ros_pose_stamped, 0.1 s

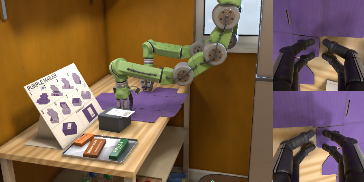R 560 -157 21, 0 26 -97, 0 97 26, 15, tips 18 -15 147, 18 16 146, -18 15 147, -18 -15 147. L 561 220 20, -1 -26 -97, 0 97 -26, 16, tips 18 16 147, 18 -16 146, -18 -16 147, -18 16 147. Base. Camera -41 1767 656, 31 -90 -31, -95 -32 -4
right_pose: {position: {x: 0.5605, y: -0.1568, z: 0.0213}, orientation: {x: 0.002, y: 0.992, z: 0.129, w: 0.001}}
right_gripper: {position: 0.0152}
right_thumb: {thumb_x: 0.0184, thumb_y: -0.0153, thumb_z: 0.1468}
right_index: {index_x: 0.0184, index_y: 0.0158, index_z: 0.1464}
right_middle: {middle_x: -0.0184, middle_y: 0.0152, middle_z: 0.1466}
right_ring: {ring_x: -0.0184, ring_y: -0.0155, ring_z: 0.1467}
left_pose: {position: {x: 0.5606, y: 0.2202, z: 0.0205}, orientation: {x: -0.002, y: -0.992, z: 0.129, w: 0.003}}
left_gripper: {position: 0.0159}
left_thumb: {thumb_x: 0.0184, thumb_y: 0.0159, thumb_z: 0.1465}
left_index: {index_x: 0.0184, index_y: -0.0160, index_z: 0.1464}
left_middle: {middle_x: -0.0184, middle_y: -0.0156, middle_z: 0.1466}
left_ring: {ring_x: -0.0184, ring_y: 0.0157, ring_z: 0.1466}
base: {forward: 0.0000, left: 0.0000, turn_left: 0.000}

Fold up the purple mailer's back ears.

right_pose: {position: {x: 0.5592, y: -0.1568, z: 0.0158}, orientation: {x: 0.002, y: 0.992, z: 0.128, w: 0.002}}
right_gripper: {position: 0.0154}
right_thumb: {thumb_x: 0.0184, thumb_y: -0.0154, thumb_z: 0.1468}
right_index: {index_x: 0.0184, index_y: 0.0153, index_z: 0.1465}
right_middle: {middle_x: -0.0184, middle_y: 0.0160, middle_z: 0.1462}
right_ring: {ring_x: -0.0184, ring_y: -0.0159, ring_z: 0.1462}
left_pose: {position: {x: 0.5604, y: 0.2203, z: 0.0148}, orientation: {x: -0.001, y: -0.992, z: 0.129, w: 0.002}}
left_gripper: {position: 0.0161}
left_thumb: {thumb_x: 0.0184, thumb_y: 0.0161, thumb_z: 0.1464}
left_index: {index_x: 0.0184, index_y: -0.0161, index_z: 0.1464}
left_middle: {middle_x: -0.0184, middle_y: -0.0160, middle_z: 0.1461}
left_ring: {ring_x: -0.0184, ring_y: 0.0161, ring_z: 0.1460}
base: {forward: 0.0002, left: -0.0001, turn_left: 0.000}
